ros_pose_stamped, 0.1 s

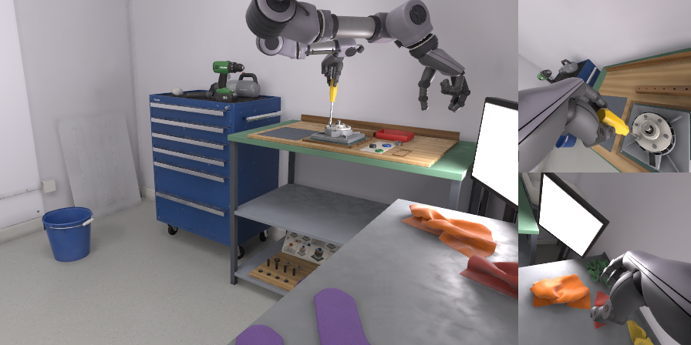R 380 -401 1121, 0 0 -100, 98 -18 0, 53, tips 15 13 124, 24 81 125, 5 81 126, -11 40 66, -27 38 59. L 385 408 1111, -3 3 -100, 4 -100 -4, 19, tips 15 -28 124, 22 -63 126, 5 -60 125, -12 -43 56, -28 -40 51. Base. Camera -215 -1330 1243, 15 95 -29, 99 -15 1
right_pose: {position: {x: 0.3800, y: -0.4007, z: 1.1207}, orientation: {x: -0.767, y: -0.642, z: 0.000, w: 0.001}}
right_gripper: {position: 0.0526}
right_thumb: {thumb_x: 0.0148, thumb_y: 0.0132, thumb_z: 0.1243}
right_index: {index_x: 0.0236, index_y: 0.0807, index_z: 0.1253}
right_middle: {middle_x: 0.0050, middle_y: 0.0809, middle_z: 0.1257}
right_ring: {ring_x: -0.0113, ring_y: 0.0397, ring_z: 0.0660}
right_little: {little_x: -0.0271, little_y: 0.0378, little_z: 0.0591}
left_pose: {position: {x: 0.3852, y: 0.4080, z: 1.1106}, orientation: {x: -1.000, y: -0.018, z: 0.014, w: 0.017}}
left_gripper: {position: 0.0189}
left_thumb: {thumb_x: 0.0151, thumb_y: -0.0276, thumb_z: 0.1240}
left_index: {index_x: 0.0219, index_y: -0.0632, index_z: 0.1257}
left_middle: {middle_x: 0.0050, middle_y: -0.0597, middle_z: 0.1250}
left_ring: {ring_x: -0.0118, ring_y: -0.0427, ring_z: 0.0556}
left_little: {little_x: -0.0277, little_y: -0.0400, little_z: 0.0508}
base: {forward: 0.0000, left: 0.0000, turn_left: 0.000}

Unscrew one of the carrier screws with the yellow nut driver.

right_pose: {position: {x: 0.3798, y: -0.4006, z: 1.1206}, orientation: {x: -0.767, y: -0.642, z: 0.000, w: 0.001}}
right_gripper: {position: 0.0529}
right_thumb: {thumb_x: 0.0154, thumb_y: 0.0125, thumb_z: 0.1241}
right_index: {index_x: 0.0238, index_y: 0.0812, index_z: 0.1253}
right_middle: {middle_x: 0.0050, middle_y: 0.0807, middle_z: 0.1257}
right_ring: {ring_x: -0.0114, ring_y: 0.0397, ring_z: 0.0661}
right_little: {little_x: -0.0271, little_y: 0.0378, little_z: 0.0592}
left_pose: {position: {x: 0.3855, y: 0.4092, z: 1.1121}, orientation: {x: -0.969, y: 0.245, z: 0.006, w: 0.020}}
left_gripper: {position: 0.0043}
left_thumb: {thumb_x: 0.0200, thumb_y: -0.0650, thumb_z: 0.1078}
left_index: {index_x: 0.0199, index_y: -0.0366, index_z: 0.1138}
left_middle: {middle_x: 0.0050, middle_y: -0.0455, middle_z: 0.1178}
left_ring: {ring_x: -0.0116, ring_y: -0.0423, ring_z: 0.0559}
left_little: {little_x: -0.0274, little_y: -0.0397, little_z: 0.0511}
